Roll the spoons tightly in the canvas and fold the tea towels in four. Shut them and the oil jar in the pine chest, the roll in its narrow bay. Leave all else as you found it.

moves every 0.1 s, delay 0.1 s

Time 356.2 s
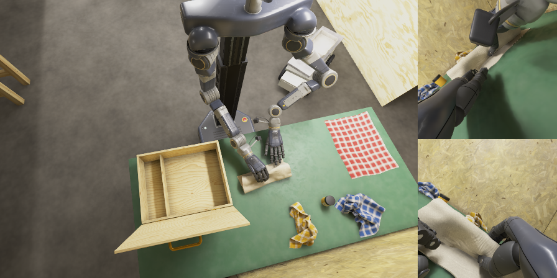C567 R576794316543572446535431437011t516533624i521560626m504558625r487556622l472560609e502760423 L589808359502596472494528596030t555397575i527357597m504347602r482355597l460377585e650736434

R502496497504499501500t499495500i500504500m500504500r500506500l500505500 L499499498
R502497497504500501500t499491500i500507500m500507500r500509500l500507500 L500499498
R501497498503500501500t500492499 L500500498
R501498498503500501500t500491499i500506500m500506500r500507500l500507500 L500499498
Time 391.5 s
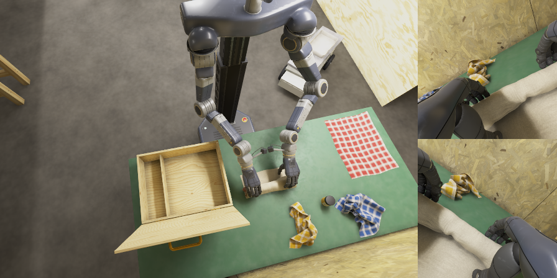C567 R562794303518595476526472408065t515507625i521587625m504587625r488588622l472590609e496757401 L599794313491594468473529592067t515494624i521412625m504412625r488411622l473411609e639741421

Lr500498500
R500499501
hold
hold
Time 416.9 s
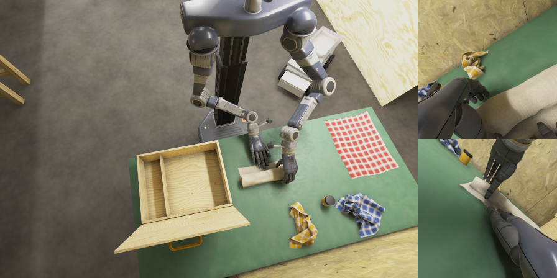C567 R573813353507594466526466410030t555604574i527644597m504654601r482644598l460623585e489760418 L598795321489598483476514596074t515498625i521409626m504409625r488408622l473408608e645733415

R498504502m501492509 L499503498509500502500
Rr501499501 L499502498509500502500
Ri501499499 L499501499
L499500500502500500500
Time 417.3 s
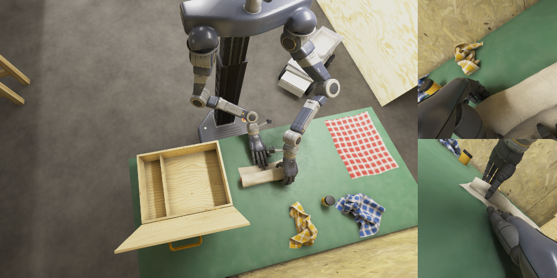C567 R574813353507594466526466410030t555604574i526643597m504653602r483644599l460623585e489760418 L597797320487599496476501597074t515498625i521409626m504409625r488408622l472407608e644729409

Ri501499499
Ri501500498m501492508r500501500
Ri501501497
Ri501502495
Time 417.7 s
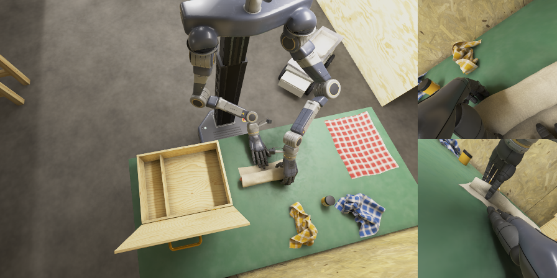C567 R574813353507594466526466410029t555604574i527643597m504653602r483644598l460623585e489760418 L597797320487599497476500597074t515498625i521409626m504409625r488408622l472407608e644729409

Ri501503494r500500499 L500500500t500499500m500501500r500505500l500504501
Ri501504492r500501499 Lt501494500i500503500m500502500r500506500
Ri501505491r500500499 L500499499t500499500i500499500m500501500r500503500l500502501
Ri500503495 L500499499t500496500i500502500m500502500r500503500l499500499
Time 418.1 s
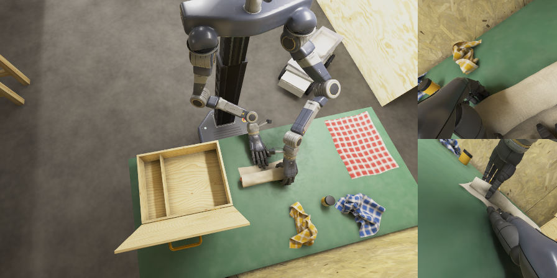C567 R574813354507594467526466409031t555604574i527645595m504654601r483646597l460623585e489760418 L597797320487599497476500597071t515495625i521410626m504410625r488413622l473414610e644729409

R498504502i500499500m501491509 L500500499t500499500i500502500m500503500r500501500l499498499
L500500499t500497500i500504500m500504500
Rm501490509 L500500499t500496500i500504500m500505500r500502500l500499499
Ri500501499 L501499499i500504500
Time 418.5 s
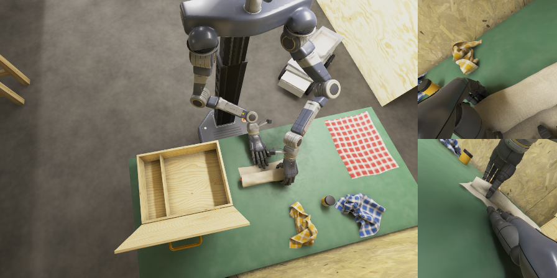C567 R573813354506594467526466410030t555604574i527644596m504654601r483645597l460623585e489760418 L598797319487599497476500597067t515494625i521412626m504413625r488414622l473415610e644728409

Ri500501498 L500499499t500496500i500504500m500505500r500504500l499498499
Rm501490510 L500499499t500496500i500504500l499497498
L500500499499500500500t500496500i500504500m500504500r500504500l499492498
Ri500501498m501490511 L500500499t500496500i500504500
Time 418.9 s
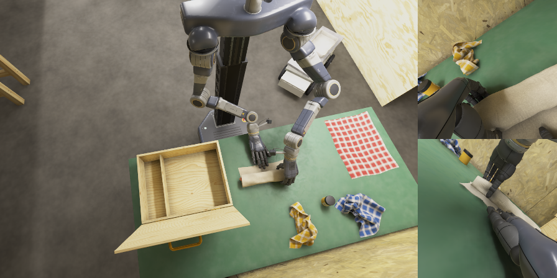C567 R574813353506594467526466409030t555604574i527644596m504654601r483645597l460623585e489760418 L598797319487599497476500597059t515491625i521417626m504418625r488417622l473417611e644728408

Ri500501497 Lt500496500i500505500m500504500r500504500
Ri500501497 L500500499t500495500
Ri500502496 L500500499499500500500i500504500m500504500r500504500
Ri500503494 Lt500495500r500502500
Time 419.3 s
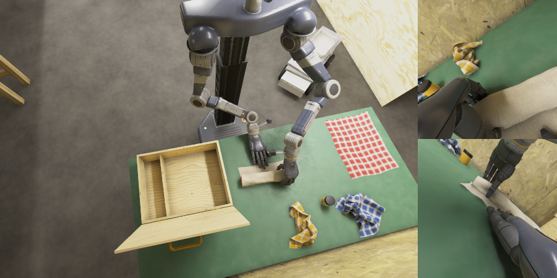C567 R574813354506594467526466410030t555604574i527644596m504654601r483645597l460623585e489760418 L598797318487599496476501597051t515488625i521422626m504422625r488421622l473409609e644728408

Ri500503493m501489511 L500500500499500500500i500503500m500503500r500503500
R497505502i500504493 L500500499t500496500
Ri500500499 L500500499499500500500t500495500i500504500m500503500r500504500
Ri500497504 L499499499
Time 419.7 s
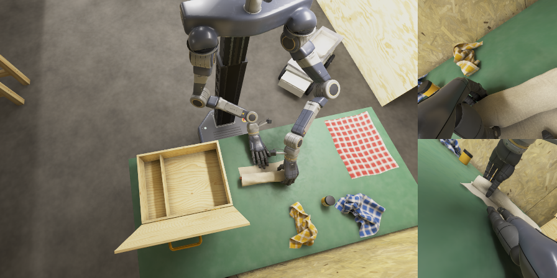C567 R573813354506594467526466410032t555604574i527647591m504654601r483645597l460623585e489760419 L598797318487599495476502597046t515486625i521425626m504425625r488425622l473409609e644729409

Ri500497505 L500500499499500499500i500505500m500503500r500504500
Ri500497505m501488512 L500500499t501495499
L500500500499500500500t501498499
R498505502 Lt501494499i500504499r500505500
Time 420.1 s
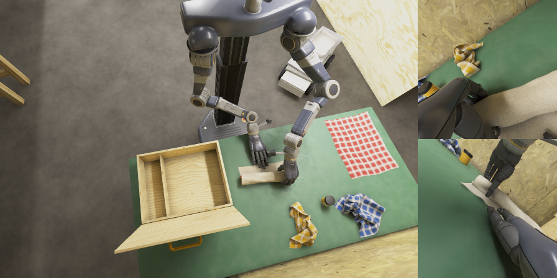C567 R573813354506594466526466410031t555604574i527645595m505654601r483645597l460623585e489760419 L598797317487599494476503597042t514485625i521427626m504428625r488429622l473409609e643729409

Lt501489499i500506499m500502500
Ri500498501 L499500500t501485498i500508498m500503499l500501500
hold
Ri500498502m501487512 Lt501492499r500502500
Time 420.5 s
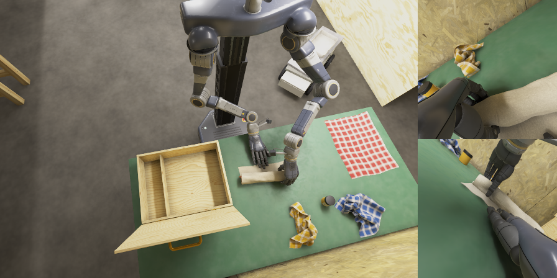C567 R573813354507594466526466410030t555604574i527644596m504654601r483645597l460623585e489760419 L598797317487599493476504597032t515478624i521431625m504431625r488433622l473410609e643729409

Rm501487513 Lt500497500i500503500r500503500l500501500
Lt500499500i500502500m500501500
Lr500502500l500502501
Ri500498502 Lm500501501r500502500
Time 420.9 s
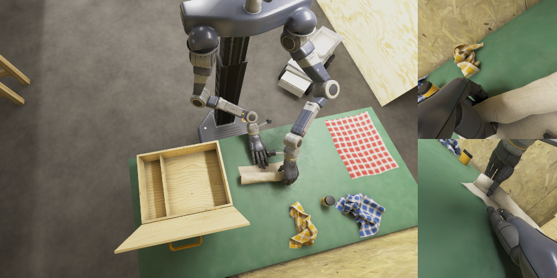C567 R573813353507594466526465410030t555604574i527644596m504654602r483645597l460623585e489760419 L598797317487599493476504597027t515475624i521434625m504432624r488436622l473412609e643729409

Lt500500501l500501500
Ll500499500
Ri500498502 Lt500499500m500501500r500501500
Li500502500m500502500r500502500l500499500
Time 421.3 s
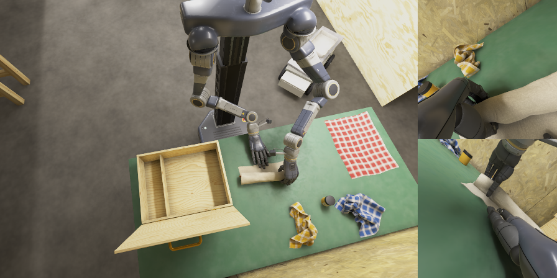C567 R573813353507594466526465410030t555604574i527643596m504654602r483645597l460623585e489760419 L598797317487599493476504597027t515476624i521435625m504433625r488437622l472411609e643729409

Rm501487512 Ll500499500
L500499500t500499500i500501500
Ri500498503 L500499499498500500500t501500500
L500498498497500499500
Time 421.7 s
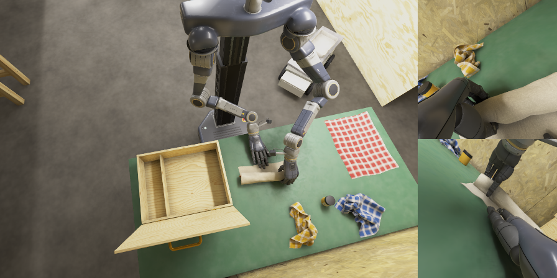C567 R573813353507594466526465410029t555604574i527643596m504653602r483645597l460623585e489760419 L598797316487599492476505597026t515476624i521435625m504435625r488439622l472411609e643730409

L500498498497500499500
L500498497496500500500t500499500
Ri500498502 L500499497496500500500
L500499497496500499500l500498499e499501500
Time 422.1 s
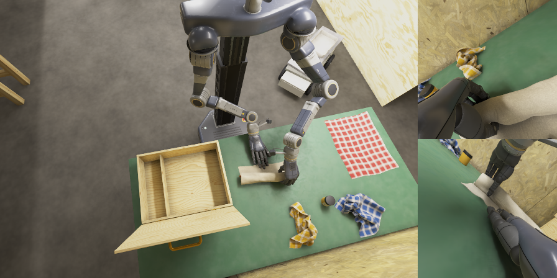C567 R573813353507594466526465410029t555604574i527643597m504653602r483645597l460623585e489760419 L599796315488598487477510597028t516477624i521435625m504435625r488439622l472411609e643731410

L500499496497499499500
L500499496497500500500
R498505503 L500499496498500500500
L501499496498500499500
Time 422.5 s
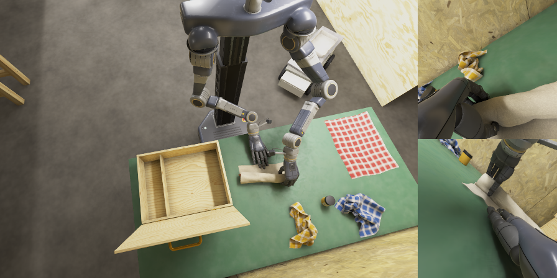C567 R573813353507594466526465410029t555604574i527643597m504653602r483645597l460623585e489760419 L599796313488598483476514596028t515478625i521435625m504435625r488439622l473412610e643731410

L501500496497500499500
L500500497
L500499498498500500500
hold
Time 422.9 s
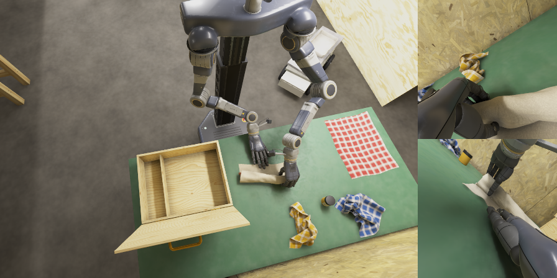C567 R573813353507594466526466410029t555604574i527643597m504653602r483645597l460623585e489760418 L599796312489597480477517596029t515478625i521435625m504435625r488439622l473412610e642732410

hold
R498505503m501488512 L499500500
Ll500497499
L500500502497501499500i500499500m500499500r500498500l499500500
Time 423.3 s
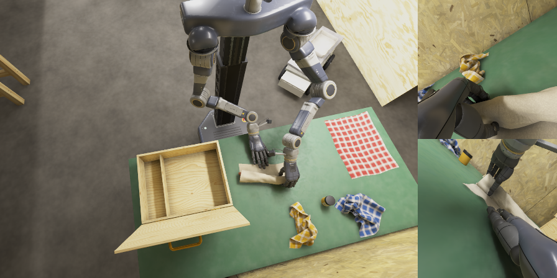C567 R574813353507594466526466410029t555604574i527643597m504653602r483645597l460623585e489760418 L599796311489597480477517596029t515478625i521435625m504435625r488439622l473412610e642732411

L500499505495501498500t500499500i500496501m500496501r500494500l500509501
L499499507495502498500i500495501m500495501r500491500l500513500
L499499507495502498500t499501500i500495500m500495500r500490500l501513499
L499499507494502498500l499504498
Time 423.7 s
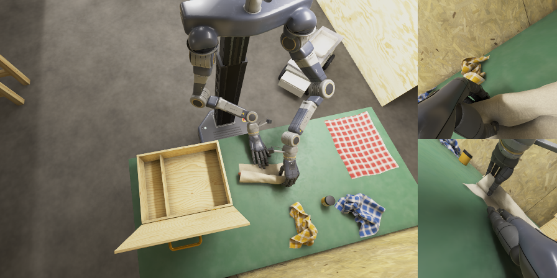C567 R574813353507594466526466410029t555604574i527643597m504653602r483645597l460623585e489760418 L599795313491596473480525595033t515477625i521430626m504430626r488431622l473426611e642736416

L499499507494503499500t500502500i500497500m500497500r500495500l499497499
Rm501488511 L500499506495503499500t500502500l499496499
L500499506496503499500t500503500i500497500m500496500r500497500l500496499
L500498506497503499500
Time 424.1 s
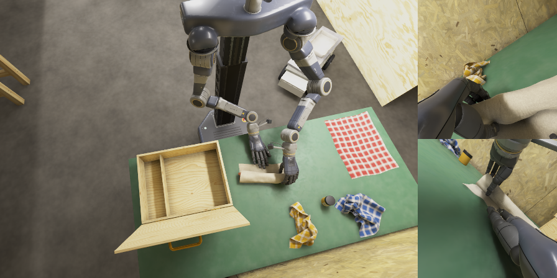C567 R574813353507594466526466410029t555604574i527643597m504653602r483645597l460623585e489760418 L599795315492594466484532593037t515479625i521427626m504427626r488426622l472424609e642739421

L500498507497504500500t500503500i500497500r500498500l500498500e505501509
L500498507497503500500m500498500r500498500l500498500e505501509
L500497506497503499500t500503500i500497500m500497500r500497500l500497500
L500498507498503499500t500503500
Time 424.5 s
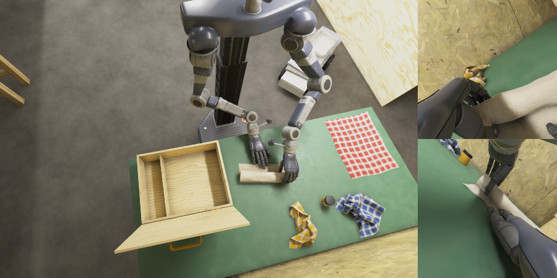C567 R574813353507594466526466410029t555604574i527643597m504653602r483645597l460623585e489760419 L599794318491592462489537592044t515483625i521424626m504423625r488423622l472421609e644740426

Ri500499502 L500498507498503500500t500503500i500497500m500497500r500497500l500497500
L500498507t500503500i500497500
L500498507499502500500t500503500i500497500m500497500r500497500l500497500
Ri500499501 L500498506500502500500t500503500i500497500m500497500r500497500l500497500
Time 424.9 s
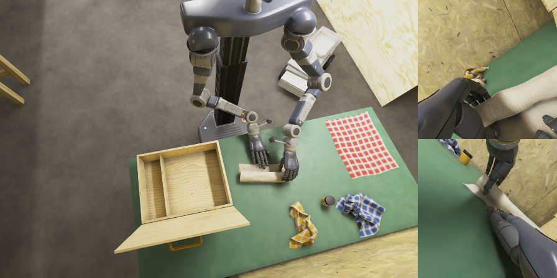C567 R574813353507594466526466410030t555604574i527644597m504653602r483645597l460623585e489760419 L599793321490591461492539592051t515486625i521420626m504421625r488420622l472418609e644741429

Ri500500499 L500498506501502500500t500503500i500497500m500497500r500496500l500497500
L501498506502501500500t500503500i500497500m500497500l500497500
Ri500498502 L500498505503501500500t500504500i500497500m500497500r500497500l500497500
R497504502m502489512 L500498505503501500500i500497500m500497500r500497500l501499500
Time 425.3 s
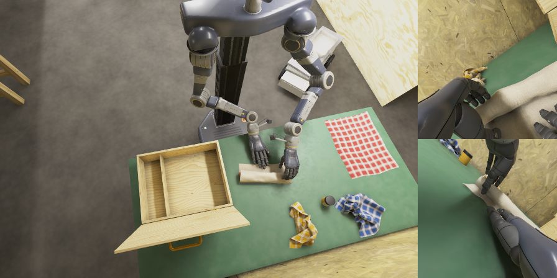C567 R574813353507594466526466410030t555604574i527644596m504653602r483645597l460623585e489760419 L600793323489592462494537593058t514489625i521417626m504417625r488416622l472414609e647739431

Ri500499501 L500498505503501500500l501499500
R498505502i500499501
R498505502m501489511 L499499501l500499500
Rm501490510
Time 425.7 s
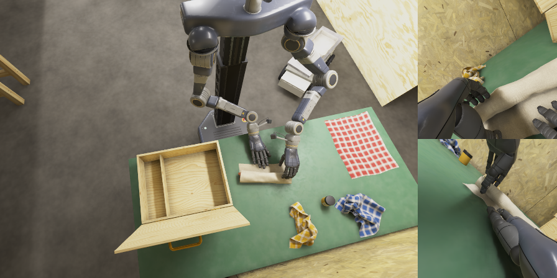C567 R574813354507594466526466410030t555604574i527643597m504653602r483645597l460623585e489760419 L600792325488593466495534594062t514492625i521414626m504415625r488414622l473412609e649736429

Rm501490509
hold
Rm501489510
hold
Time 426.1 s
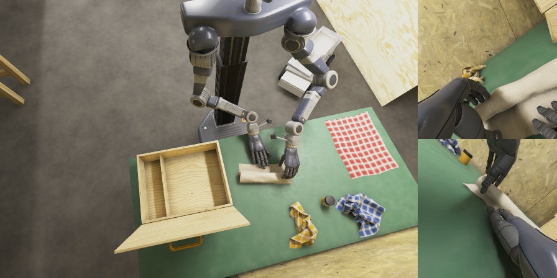C567 R573813353506594466526466410030t555604574i527644596m504654602r483645597l460623585e489760419 L600792325488593466495534594063t514492625i521414626m504415625r488414622l473412609e649736429

L499499500
Ri500499502
R498504502
R498503502
Ri500499501
R498499502501500500500i500499501
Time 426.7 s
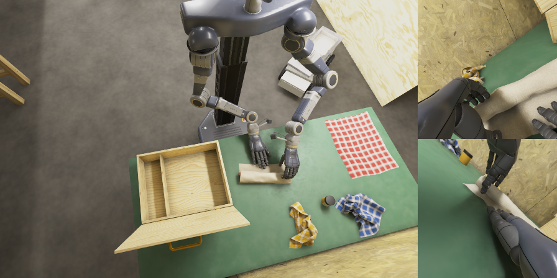C567 R573813353506594467526466410030t555604574i527644597m504653602r483645597l460623585e489760419 L600792324488593466495534594063t514492625i521414626m504415625r488414622l473412609e649736429

R495496502502500501500
R491490500504500501500e514499543
R487483496505501500500i500500499m500493507
R484479492504503499500m499497503
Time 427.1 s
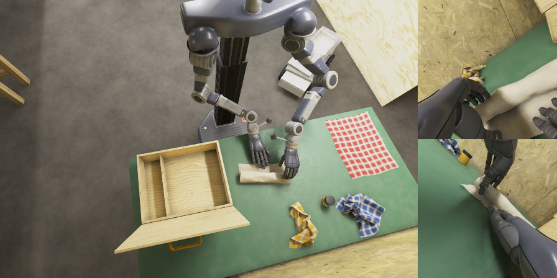C567 R572811353506595468526468409026t555604574i527643598m506647608r483645597l460623585e492760429 L600792324488593466495534594063t514492625i521414626m504415625r488414622l473412609e649736429

R483478487504504499500i500501499m499504497
R483480484504504499500m499508492
R483481482504504499500m499508492
R485481482505505498500m499506494
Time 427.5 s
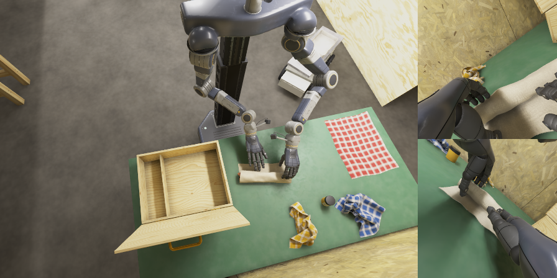C567 R566802348506596474521473406027t555604574i527644597m505648608r483645597l460623585e494760435 L600792325488593466495534594063t514492625i521414626m504415625r488414622l473412609e649736429

R486482481505505498500m500503497
R489483479505505498500
R491483477505505498500
R494482476505505498500
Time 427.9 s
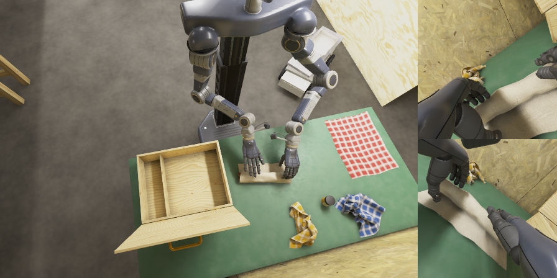C567 R560793338507598481513481403030t555604574i527644597m504654602r483645597l460623585e488760416 L600792325488593466495534594063t514492625i521414626m504415625r488414622l473412609e649736429

R496482476506506497500
R497482476506506497500
R497483475506506497500
R497485478505505498500
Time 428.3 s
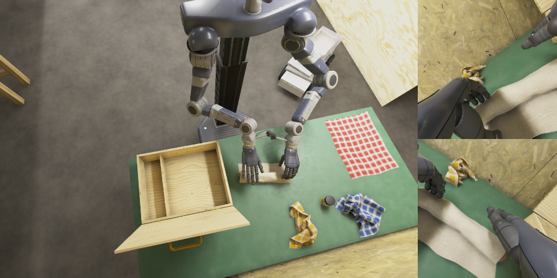C567 R558786328509599490504489401030t555604574i527644597m505654602r483645597l460623585e486755397 L599792324488593466495534594063t514492625i521414626m504415625r488414622l473412609e649736429

R498487484503504498500
R499492490502503499500
R499496496
hold
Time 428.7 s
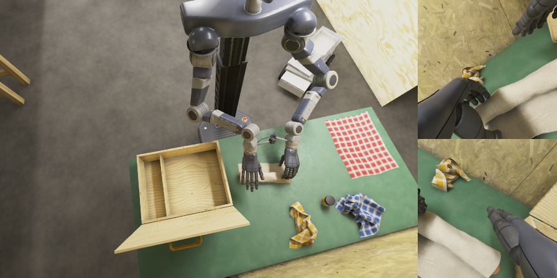C567 R558782321511599494498494400030t555604574i527644597m505654602r483645597l460623585e487753391 L600792324488593466495534594063t514492625i521414626m504415625r488414622l473412609e649736429

hold
R499500501t503498501i500498502m500499500
Rt518482511i498491510m500493506r500498503
Rt522454529i496479519m500482515r502489511l502497503
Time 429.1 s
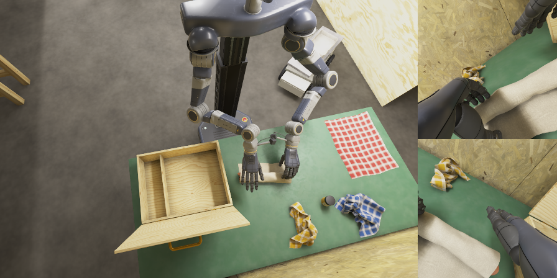C567 R558782321511599494498494400031t561600577i526641600m505651604r483645597l460623585e487753391 L600792324488593466495534594063t514492625i521414626m504415625r488414622l473412609e649736429

Rt501426543i495470522m499467520r503479517l506491510
Rt459410541i496471518m499468516r504474518l508489511
Rt444427523i498482509m500474508r503481511l509488511
Rm500485503r502487506
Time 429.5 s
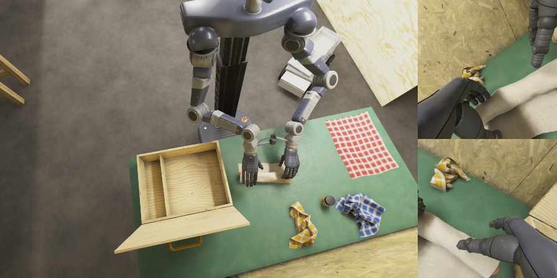C567 R558782321511599494498494400080t552519624i521610622m504618624r486621616l467614595e487753391 L600792324488593466495534594063t514492625i521414626m504415625r488414622l473412609e649736429

Rt478481498m500492501r501488504
Rt489492497l501496503
Rr500495502l501497502
Rt496502500i500497501m500498500r500497501l501497502 Lt501501500i500499500m500499500r500499500l500499500
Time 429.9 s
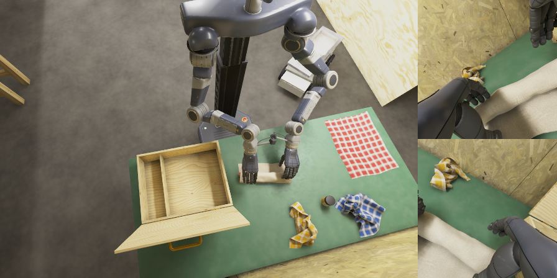C567 R558782321511599494498494400096t517489623i521606624m504607625r488607621l471606601e487753391 L600792324488593466495534594063t514492625i521414626m504415625r488414622l473412609e649736429

R499501501t499505502i500494502r500495500l501495503 L499499500501501500500t501505500i500495500m500495500r500495500l500496499
R499503501499500499500t500503501i500495501m500495500l501497502 L499497498504501500500l500496499
R499504501 L499495496506502500500t500504500m500496500
R498505501499500500500t500501500i500499500m500499500r500499500 L499494495506502500500
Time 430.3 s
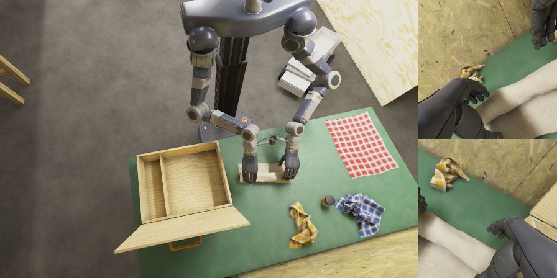C567 R558783321512599493498493400094t515493624i521600625m504603625r488602621l472602604e487753392 L599791323487595471497529596072t515496625i521410626m504410625r488409622l472408608e652730424

R498505501498500500500t500503500i500499500m500499500r500498500l500498501 L499494496506502500500t500506500i500495500m500494500r500495500l500496498
R499505501t500508501i500496501m500498500 L498495497506502500500m500495500
R499504501499500500500t500501500i500499500m500497500 L499495497506502500500
R498504501499499500500t500499500i500499500m500499500r500499500l500501499e497500501 L499495496506502500500i500498500m500498500r500498500l500499500
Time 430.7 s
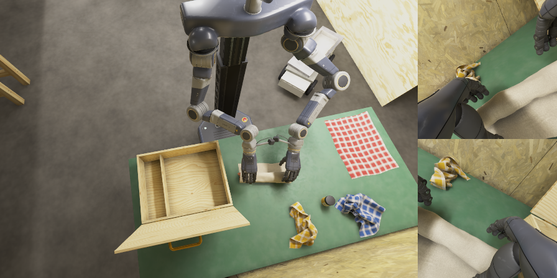C567 R557785321511599491498491400086t515498625i521598626m504601625r488600621l472600605e487754394 L599790322487597480499520598082t515502625i521405626m504405625r488405622l472404606e655721415

R498505501m500498500r500499500l500499500e497501502 L499495496506502500500t500503500i500497500m500497500r500497500l500497499
R499505500499500499500m500498500l500499501e499501502 L498497497506502500500l500498499
R499505500l500499501e499501501 L499497496505501500500
R498505499 L499498496504501500500
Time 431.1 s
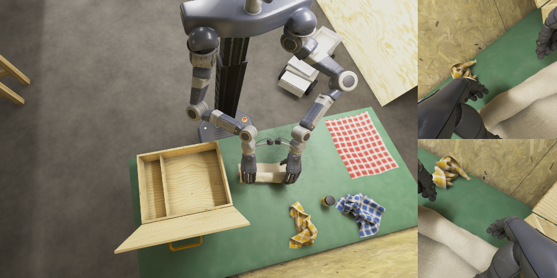C567 R557787321512599490498490400088t515495624i521598626m504599625r488599621l472599605e486755395 L599788320486598489502512599088t515505625i522402626m504402625r488402622l472402605e655711407

R499504498 L500501497l500499500
R500504498501500500500 L499503497501500500500
R500504498 L499504498501500500500
R499504497501500500500 L499504497501500500500
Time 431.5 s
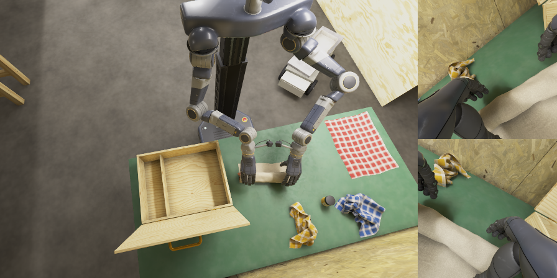C567 R557789320512599491498491400088t515495624i521598626m504599625r488599621l472599605e486755395 L599789319486599491502509600088t515505625i522402626m504402625r488402622l472401605e653709405

R499504497502500500500 L499504498501500500500e495494491
R499504498502500500500 L500505499502500500500e495494491
R499504499502500500500 L500505499503500500500
R500504500503500500500 L499505500503500500500
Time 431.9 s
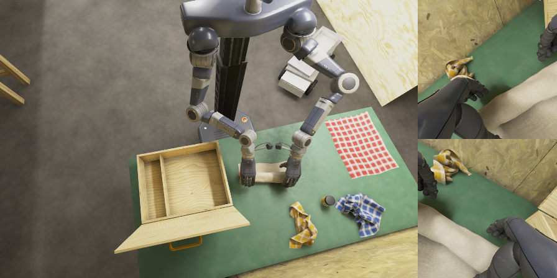C567 R557792318512599494498494400088t515495624i521598626m504599625r488599621l472599605e486754393 L599792317486599495502506600088t515505625i522402626m504402625r488402622l472401605e651707401

R500505500503500500500 L499505500503500500500
R499506500503500500500 L499505500503500499500
R499505500503500499500 L500505500503500499500
R499505500503500499500 L500505500503500500500
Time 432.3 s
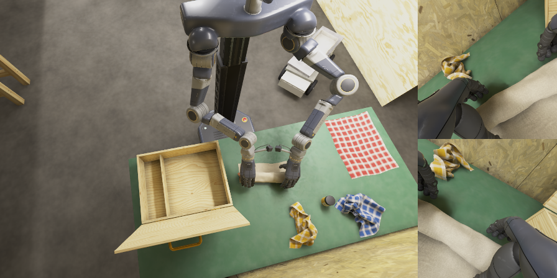C567 R557794318512599499498499400088t515495624i521598626m504599625r488599621l472599605e487753392 L599794317486599499502501600088t515505625i522402626m504402625r488402622l472401605e650706399

R499505500502500500500 L499505501502500500500
R500504501502500500500 L500504501502500500500
R500503502502500500500 L499503503502500500500
R500502504 L499501504e498496497
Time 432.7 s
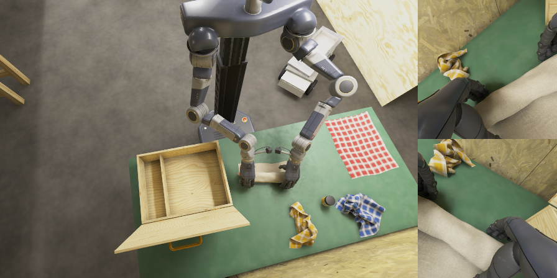C567 R557796318513599502498502400088t515495624i521598626m504599625r488599621l472599605e487753391 L599796317486599503502498600088t515505625i522402626m504402625r488402622l472401605e648705397

R500500506 L499500506
R499499507 L500499507
R499499507 L500499507
R500499507499500500500 L500498507499500500500
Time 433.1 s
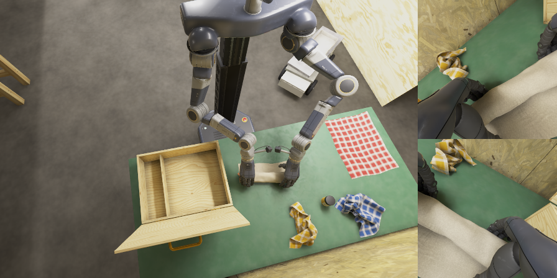C567 R557797320513599503498503400088t515495624i521598626m504599625r488599621l472599605e487753392 L599797319486599503502497600088t515505625i522402626m504402625r488402622l472401605e649705397

R500498506498500500500 L499498507498500500500
R499497506498500500500 L499498507498500500500
R499497507497500500500 L500498507498500500500
R500498507497500500500 L500497506497500500500
